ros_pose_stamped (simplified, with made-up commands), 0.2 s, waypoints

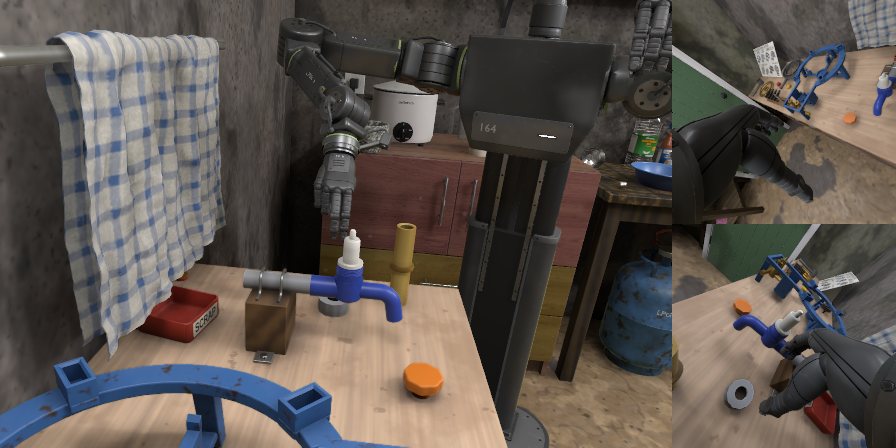R 491 -206 1016, 0 0 -100, 92 40 0, 67, tips 12 -1 105, 20 79 106, 6 79 105, -8 34 55, -18 33 49. L 411 167 1307, 0 0 -100, -100 0 0, 81, tips 13 10 103, 18 -89 104, 3 -89 105, -11 -90 102, -24 -88 86. Base. Camera 1178 146 1315, -82 -43 -36, -49 87 6
right_pose: {position: {x: 0.4906, y: -0.2064, z: 1.0161}, orientation: {x: 0.547, y: 0.837, z: 0.001, w: 0.000}}
right_gripper: {position: 0.0674}
right_thumb: {thumb_x: 0.0122, thumb_y: -0.0006, thumb_z: 0.1045}
right_index: {index_x: 0.0204, index_y: 0.0793, index_z: 0.1055}
right_middle: {middle_x: 0.0055, middle_y: 0.0795, middle_z: 0.1054}
right_ring: {ring_x: -0.0081, ring_y: 0.0340, ring_z: 0.0552}
right_little: {little_x: -0.0179, little_y: 0.0328, little_z: 0.0494}
left_pose: {position: {x: 0.4110, y: 0.1670, z: 1.3069}, orientation: {x: 0.707, y: -0.707, z: 0.000, w: 0.001}}
left_gripper: {position: 0.0806}
left_thumb: {thumb_x: 0.0126, thumb_y: 0.0103, thumb_z: 0.1033}
left_index: {index_x: 0.0178, index_y: -0.0890, index_z: 0.1043}
left_middle: {middle_x: 0.0033, middle_y: -0.0895, middle_z: 0.1053}
left_ring: {ring_x: -0.0106, ring_y: -0.0901, ring_z: 0.1021}
left_little: {little_x: -0.0237, little_y: -0.0878, little_z: 0.0858}
base: {forward: 0.0000, left: 0.0000, turn_left: 0.000}

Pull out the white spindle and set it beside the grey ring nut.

right_pose: {position: {x: 0.5119, y: -0.1830, z: 1.0761}, orientation: {x: 0.546, y: 0.838, z: 0.000, w: -0.001}}
right_thumb: {thumb_x: 0.0122, thumb_y: -0.0013, thumb_z: 0.1045}
right_index: {index_x: 0.0204, index_y: 0.0795, index_z: 0.1055}
right_middle: {middle_x: 0.0050, middle_y: 0.0796, middle_z: 0.1053}
right_ring: {ring_x: -0.0081, ring_y: 0.0341, ring_z: 0.0549}
right_little: {little_x: -0.0173, little_y: 0.0329, little_z: 0.0501}
left_pose: {position: {x: 0.4110, y: 0.1674, z: 1.3069}, orientation: {x: 0.707, y: -0.707, z: 0.000, w: 0.000}}
base: {forward: 0.0002, left: -0.0001, turn_left: 0.000}
